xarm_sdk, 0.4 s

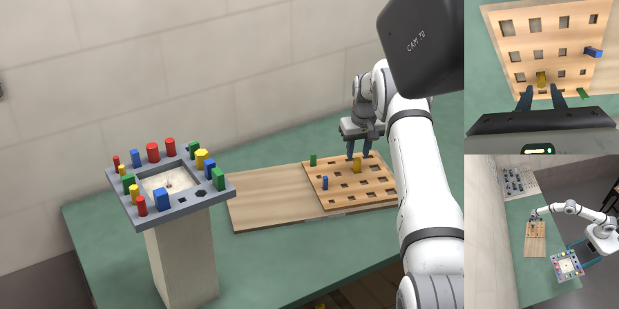R 672 -432 864, 16 -7 -98, 39 92 0, 35. Camera -229 483 1738, 72 -41 -56, -54 -84 -7
arm.set_servo_cartesian([671.6, -432.4, 863.9, 179.9, 10.2, 156.8])
arm.set_gripper_position(271)

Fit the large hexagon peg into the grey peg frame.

arm.set_servo_cartesian([669.9, -431.7, 836.7, 179.9, 10.1, 156.8])
